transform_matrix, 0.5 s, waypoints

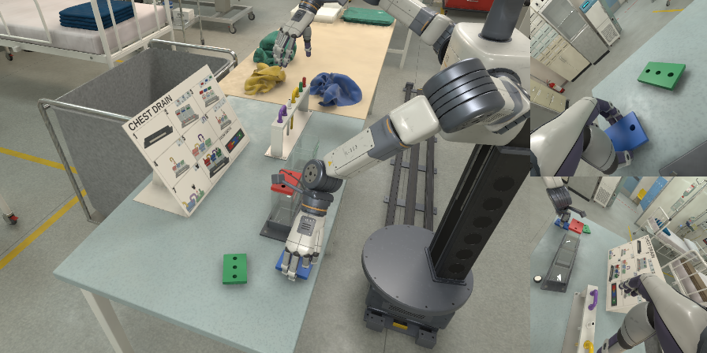R 575 -62 301, 0 0 -100, 61 80 0, 96, tips 15 -12 123, 21 106 124, 4 106 125, -13 107 122, -28 104 102. L 516 506 19, 0 0 -100, -26 -97 0, 49, tips 15 -16 124, 24 -80 125, 6 -80 125, -10 -40 61, -20 -39 55. Camera 515 1048 724, 11 -77 -63, -99 -14 0
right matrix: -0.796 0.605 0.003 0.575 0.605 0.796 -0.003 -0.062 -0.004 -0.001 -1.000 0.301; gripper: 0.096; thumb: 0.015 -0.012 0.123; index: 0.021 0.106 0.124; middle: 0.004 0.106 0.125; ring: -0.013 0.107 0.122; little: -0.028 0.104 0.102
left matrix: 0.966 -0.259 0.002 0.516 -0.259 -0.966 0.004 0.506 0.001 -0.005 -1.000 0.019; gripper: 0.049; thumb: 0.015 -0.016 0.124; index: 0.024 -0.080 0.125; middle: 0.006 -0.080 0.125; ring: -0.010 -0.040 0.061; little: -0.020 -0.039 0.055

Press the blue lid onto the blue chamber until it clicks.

right matrix: -0.796 0.606 0.002 0.575 0.606 0.796 -0.003 -0.062 -0.004 -0.001 -1.000 0.301
left matrix: 0.963 -0.269 0.004 0.515 -0.269 -0.963 -0.004 0.504 0.005 0.002 -1.000 0.039; gripper: 0.034; thumb: 0.021 -0.068 0.102; index: 0.021 -0.050 0.118; middle: 0.005 -0.051 0.115; ring: -0.010 -0.041 0.057; little: -0.021 -0.040 0.052
